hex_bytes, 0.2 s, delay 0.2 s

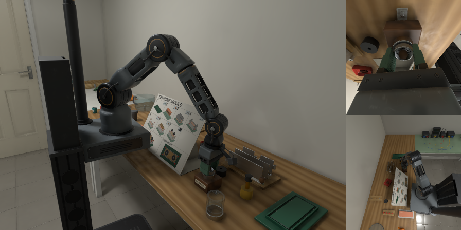R 149 463 749, -7 99 7, -72 0 -70, 42. Base. Camera 1364, 1 31 95, 100 -2 0

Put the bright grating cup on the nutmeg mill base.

8138017FF8168607FEA9A800800800
